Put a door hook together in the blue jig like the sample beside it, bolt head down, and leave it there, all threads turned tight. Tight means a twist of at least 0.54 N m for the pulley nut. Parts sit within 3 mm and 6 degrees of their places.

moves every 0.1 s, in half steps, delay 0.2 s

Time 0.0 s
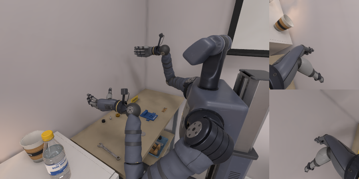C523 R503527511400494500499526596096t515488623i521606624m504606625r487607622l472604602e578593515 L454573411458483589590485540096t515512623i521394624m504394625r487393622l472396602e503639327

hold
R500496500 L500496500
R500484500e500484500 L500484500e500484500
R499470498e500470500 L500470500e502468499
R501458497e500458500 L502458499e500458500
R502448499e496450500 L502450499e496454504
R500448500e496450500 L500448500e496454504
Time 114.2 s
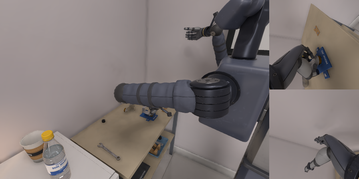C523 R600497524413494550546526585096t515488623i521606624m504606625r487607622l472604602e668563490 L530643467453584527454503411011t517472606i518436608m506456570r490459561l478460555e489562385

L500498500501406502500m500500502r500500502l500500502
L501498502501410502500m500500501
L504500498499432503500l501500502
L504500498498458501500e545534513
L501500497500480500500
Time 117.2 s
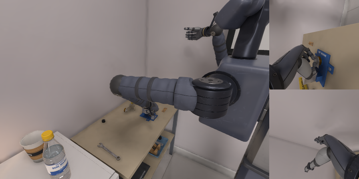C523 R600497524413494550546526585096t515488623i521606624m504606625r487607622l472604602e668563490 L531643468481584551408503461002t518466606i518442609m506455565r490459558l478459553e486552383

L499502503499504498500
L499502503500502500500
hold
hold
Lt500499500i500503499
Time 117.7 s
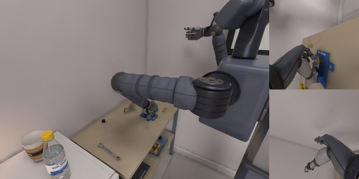C523 R600497524413494550546526585096t515488623i521606624m504606625r487607622l472604602e668563490 L532643468487584553405504470002t518466606i519442609m506455565r490458558l478458552e487549385

Lt501500500i500500501
Lt500502500i500498500
Lt500504502i500497500
Lt500505501i500496499
Lt499506500i499492499m500501502r500500502l500500501
Lm500501505r500502503l500502503
Lt499502500i499496500m500500506r500503504l500501503
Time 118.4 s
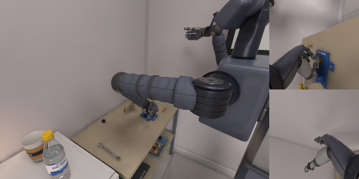C523 R600497524413494550546526585096t515488623i521606624m504606625r487607622l472604602e668563490 L531643468487584553405504470009t518470607i518438608m506456565r490458558l478458552e487549385

Lm500500506r500502503l501502503
Lm500500504l501502503
Lr500500502l501501503
Lm500500501
L500498500m500500501
L500494500r500499501l500500501
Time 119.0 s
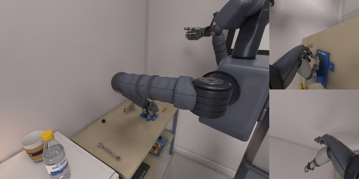C523 R600497524413494550546526585096t515488623i521606624m504606625r487607622l472604602e668563490 L532643468486584553405504470014t517474606i517433608m506456573r490461563l479461558e487549385

L500488500l500500501
L500484500r500499501l500500501
L498476496r500499501
L495468494
L484466481500506500500
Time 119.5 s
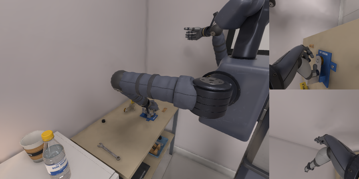C523 R600497524413494550546526585096t515488623i521606624m504606625r487607622l472604602e668563490 L532641468487584553405504470014t517474606i517433608m506457574r491460565l479461559e487547385

L469468464497512499500
L453474447495524498500
L442478439490540498500e487462471
L438482435487554497500e489478474
L438488435484564499500e491502482
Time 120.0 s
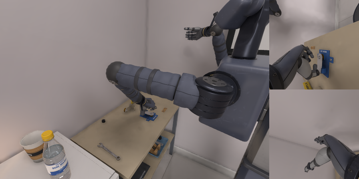C523 R600497524413494550546526585096t515488623i521606624m504606625r487607622l472604602e668563490 L524632459494585552402504483014t517474606i517433608m506457574r491460565l479461559e484537380

L440492439483568502500e494520492
L442496439482568505500e496534502
L442496439483568506500e499534503
L442498439484568508500e502536508
L445498440487568509500e503532510
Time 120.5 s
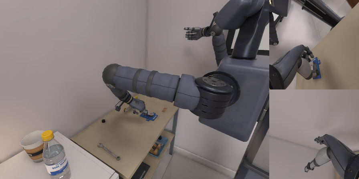C523 R600497524413494550546526585096t515488623i521606624m504606625r487607622l472604602e668563490 L509629441520591535409504541014t517474606i517433608m506457574r491460565l479461559e481538375

L446500442488568511500e505522513
L446502442488568513500
L448502441489570514500
L450502440492570515500e501486502
L450502440494568514500e494490488
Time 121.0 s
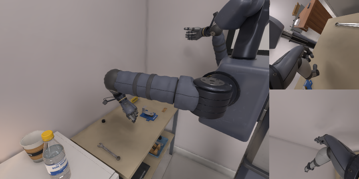C523 R600497524413494550546526585096t515488623i521606624m504606625r487607622l472604602e668563490 L494629424526596509451505587014t517474606i517433608m506457574r491460565l479461559e482544377

L450506440495568516500
L450508438497570517500e486482469
L450508438499570516500e480488452
L450508436501568515500e475498432
L449512434505562513500e474508421
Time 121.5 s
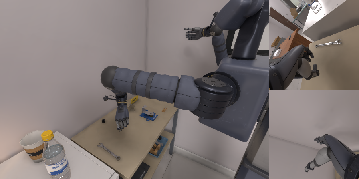C523 R600497525413494550546526585096t515488623i521606624m504606625r487607622l472604602e668563490 L480630406512599493513506599014t517474606i517433608m506457574r491460565l479461559e480539372

L445518431506556512500e475514407
L447524435505542509500e482522411
L457530446503524505500e489528429
Re500500500 L471530465500512504500e495530455
L487528484e499530480
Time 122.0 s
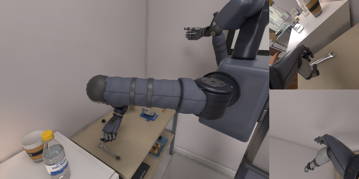C523 R600497524413494550546526585096t515488623i521606624m504606625r487607622l472604602e668563490 L465635388498600494558506581014t517474606i517433608m506457574r491460565l479461559e474542350

L496524496
L500516500
L501508502
hold
L500502500
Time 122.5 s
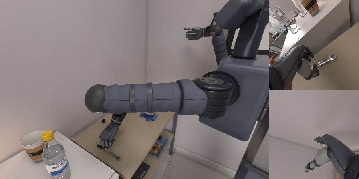C523 R600497524413494550546526585096t515488623i521606624m504606625r487607622l472604602e668563490 L462641385496600494560507579014t517474606i517433608m506457574r491460565l479461559e473548345

hold
hold
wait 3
L500506500
L499514498499500498500
L499520498497500499500
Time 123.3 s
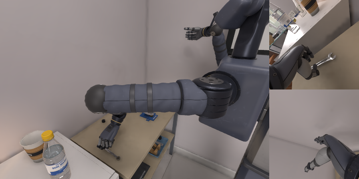C523 R600497524413494550546526585096t515488623i521606624m504606625r487607622l472604602e668563490 L462642385496600494560507580014t517474606i517433608m506457574r491460565l479461559e473548345

L500522500497498499500
L500522500
L500522500500500500500
L500520500
L500518500
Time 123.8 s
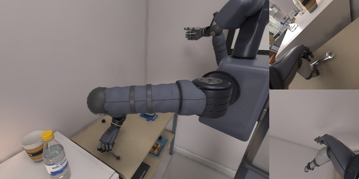C523 R600497524413494550546526585096t515488623i521606624m504606625r487607622l472604602e668563490 L462647385497600493560508580014t517474606i517433608m506457574r491460565l479461559e474551347

L500514500
L500510500e501514497
Le501516493
Lt501500500
L499504498
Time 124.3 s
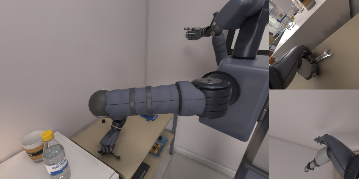C523 R600497524413494550546526585096t515488623i521606624m504606625r487607622l472604602e668563490 L462651385497600493560508580014t516473606i517433608m506457574r491460565l479461559e474554348

hold
Lt501500501
L499502498
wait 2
Lt501496501i501505500
hold
L498502496i500505500
Lt500498500i500505500
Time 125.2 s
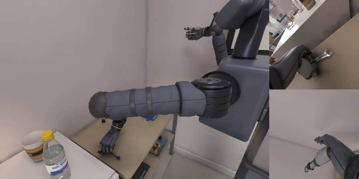C523 R600497524413494550546526585096t515488623i521606624m504606625r487607622l472604602e668563490 L462651385497600493560507580012t517472606i517434608m506457574r491460565l479461559e474555347

Lt500498500i501505500
Lt500498500i501505500
Lt500497501i501505500
Lt500501500i500501499
Lt500499499i500503498m500500498r499500498l500499498
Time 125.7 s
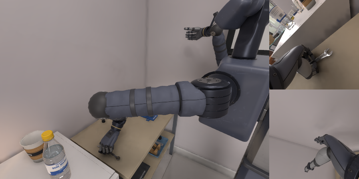C523 R600497524413494550546526585096t515488623i521606624m504606625r487607622l472604602e668563490 L462651385497600493560508580003t518467606i519442608m506457574r491460565l479461559e474555347

Lm500500497r500500497
Lt500497499m500500497r500500497l501500497
Lm500500497r500500497l500500498
L500502500m500500497r500500497l500500498
Li501504498m500500497r500499498l500499498
hold
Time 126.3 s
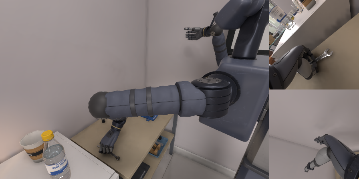C523 R600497524413494550546526585096t515488623i521606624m504606625r487607622l472604602e668563490 L462651385497600493560508580002t518466606i518443608m507456570r490460561l479460556e474555347

Lm500500498r500499499l500499499
hold
Rt505503501i500503499
Rt534524502i501513494m500508499r500503499
Rt556554489i503522488m500522494r499512496l498504497
Rt551579468i505531477m500535486r497524488l494507495
Rt513585454i504524480m500534481r496527484l491513489
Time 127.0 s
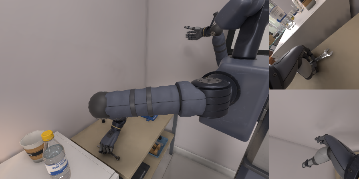C523 R600497524413494550546526585096t539502625i522614621m504612625r487609621l472605602e668563490 L462651385497600493560508580002t518466606i519443608m507456567r490459559l478459554e474555347

Rt484563463m501519487r497518487l491515486
Rt478533480i501506494m501509491r498510492l494511490
Rt490508497i499500500m500502497r499504496
Rt496494506i494479516m499479514r500493505
Rt494480512i491445528m499431519r502457518l502479513
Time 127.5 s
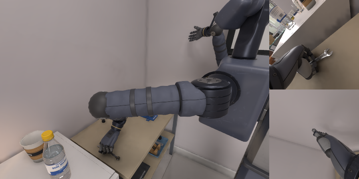C523 R600497524413494550546526585029t560601575i526640601m505650605r483640603l461619590e668563490 L462651385497600493560508580002t518466606i519443608m507456567r490459559l478459554e474555347

Rt484467510i493422520m501403486r505414500l510438511
Rt472458501i498433505m502424457r506417462l515424481
Rt473464494m502467458r505452447l511449459
Ri501487497m501493481l508483463
Rt490490496i500496499m501498493l503498484
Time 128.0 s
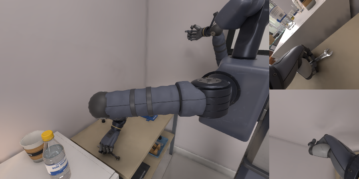C523 R600497524413494550546526585000t542569588i516562628m505550597r488552602l469555597e668563490 L462651385497600493560508580002t518466606i519443608m507456567r490459559l478459554e474555347

Ri500496499m500500495r500499497l501500495
R496506497501498497500t497498498i500498499
R490516494501492493500 L499500498
R483532488501484488500 L499496498
R476546483502476481500 L500492500
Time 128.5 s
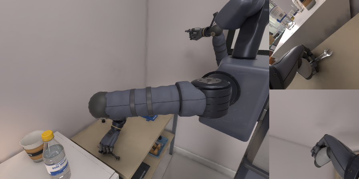C523 R599498524413495548546525585000t521545581i517547624m506544574r490540566l477539560e668563490 L462651385497600493560508580002t518466606i519443608m507456567r490459559l478459554e474555347

R467566479504468473500 L501488502
R457584477506460468500 L500486500
R450596476511454463500 L500482500
R445600472515452463500 L504476503
R443602466518452464500 L511474508
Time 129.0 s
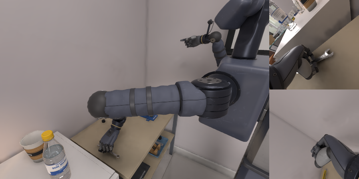C523 R590517518404515521524514596000t521544580i517548624m506544574r490540566l477539560e672573485 L462649385497600493560508580002t518466606i519443608m507456567r490459559l478459554e474554346

R443600462520450465500 L519472515500502500500
R443600459526450467500 L531472525500506500500
R445602458528452470500 L543472536500508500500
R444602456531452473500 L558472549501514502500i500503499
R444602456533450477500 L574474557501522502500
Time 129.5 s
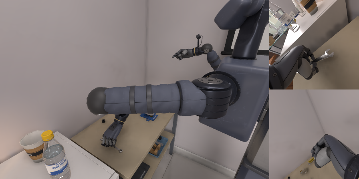C523 R574546506413546484478493597000t521544580i517548624m506544574r490540566l477539560e675585477 L467641389497600493562508578002t518466606i519443608m507456567r490459559l478459554e474551347

R444602456534450478500 L584476565502528504500
R442602456536452482500 L590478571504530503500
R442602456540452486500 L593480574504532503500
R443604455540452491500 L593484574504534503500
R443604455541452493500 L593488574503534501500e542500591
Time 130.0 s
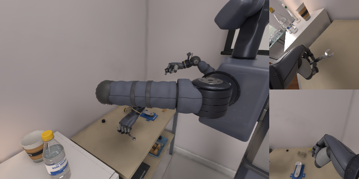C523 R561572494434568468439476575000t521544580i517548624m506544574r490540566l477539560e673591474 L486635404493600496577508564002t518466607i518443608m507456567r490459559l478459554e477550363

R443604455541450497500 L596490575503534501500e552486597
R443604457541450502500 L594492576504534503500e560484595
R444606456543452505500 L593496574505532502500
R447602457540454509500e448538481 L592502570504530500500
R451592460537456511500e449536479 L585508567504526498500
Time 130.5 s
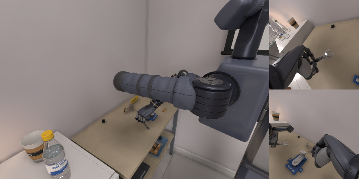C523 R546601482452583470413459527000t521544580i517548624m506544574r490540566l477539560e664598473 L512632425490599501593509536002t518466607i518443608m507456566r490459559l478459554e489549388

R458580465530462511500 L572514558502518499500
R468564472523470511500 L557520545503510501500e547538535
R477548480518478509500 L540524529502506499500e527552513
R484532486513484507500 L518526513e511546499
R488520490509490504500 L504522503e504534496
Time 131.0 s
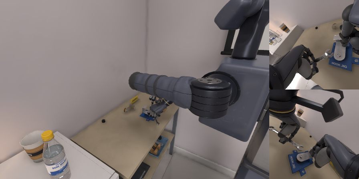C523 R533626472453586479417449477000t521544580i517548624m506544574r490540566l477539560e651607468 L535636443490599506598509517002t518466607i518443608m507456566r490459559l478459554e505554404

R492512493505494502500 L500514500e502526495
R498506496 L500508500t500497498i500502500e499518494
R500502500
R500502500
hold
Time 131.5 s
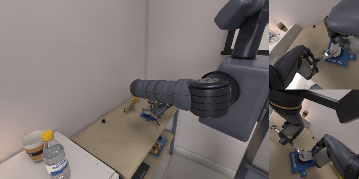C523 R531631470452586480420448468000t521544580i517548624m506544574r490540566l477539560e647609466 L536640444491599506598508516002t517466606i518443609m507456566r490459559l478459554e506563403

hold
hold
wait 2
L500502500503500501500
L499504498505500497500
L501508497509500495500
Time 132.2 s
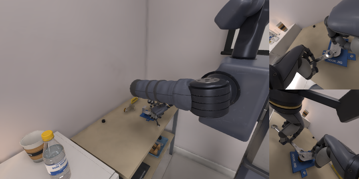C523 R531631470452586480420448468000t521544580i517548624m506544574r490540566l477539560e647609466 L536640444491599507598508516002t517466606i518443609m507456566r490459559l478459554e506563403

L502510499512498494500
L500512500514498493500
L500512500516498492500
L499512498516500492500
L501512497514500493500
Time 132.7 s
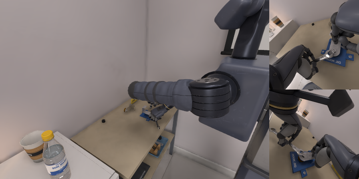C523 R531631470452586480420448468000t521544580i517548624m506544574r490540566l477539560e647609466 L536643445496598517598501518002t517466606i518443609m507456566r490459559l478459554e504565400

L501510497512498494500
L502510499509498495500
L500508500505500497500
L500506500
L500504500
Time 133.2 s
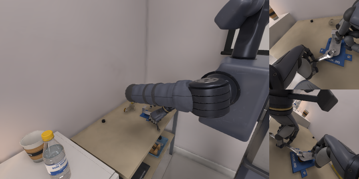C523 R531631470452586480420449468000t521544580i517548624m506544574r490540566l477539560e647609466 L537646445501596528598494518002t517466606i518443609m507456566r490459559l478459554e501567397

L500502500
Lt501498498i501503498
hold
L500500500
hold
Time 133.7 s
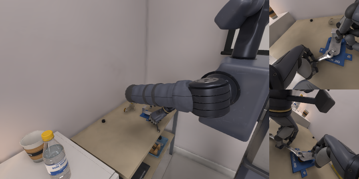C523 R531631470452586480420448468000t521544580i517548624m506544574r490540566l477539560e647609466 L537647445501596528598493518002t518466606i518443609m507456566r490459559l478459554e501568396

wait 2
Lt500499499i500502499
Lt499500500i500501500
Lt500502500i500498500
Lt500503500i500497500
Lt501504500i500495500
Lt500504500i499494499m500500503r500500502l500500502
